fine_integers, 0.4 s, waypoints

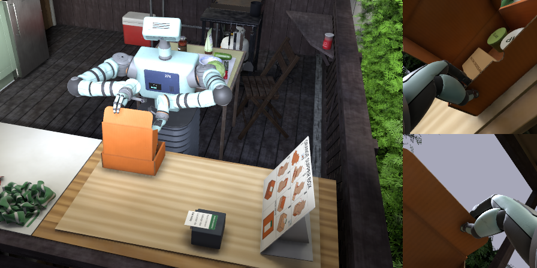R 570 -52 290, 86 -1 -51, 51 0 86, 0, tips 13 35 104, 18 45 105, 4 45 105. L 461 72 74, 21 0 -98, -98 1 -21, 0, tips 13 -35 103, 17 -44 105, 1 -44 104. Base. Camera 2037 615 1263, -81 -17 -56, -22 97 4
57042,-5223,29009,15967,15840,8966,0,1333,3489,10398,1797,4478,10490,436,4483,10544,46101,7248,7435,-20969,21186,-2303,0,1267,-3532,10308,1702,-4429,10467,111,-4443,10427,0,0,0

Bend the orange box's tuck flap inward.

56713,-5226,26983,15035,14931,9809,0,1810,6854,8278,1545,2189,9188,418,3114,9747,46095,7263,7449,-20985,21170,-2285,87,1754,-6637,8408,1545,-2266,9150,381,-3358,9822,-53,-79,-2
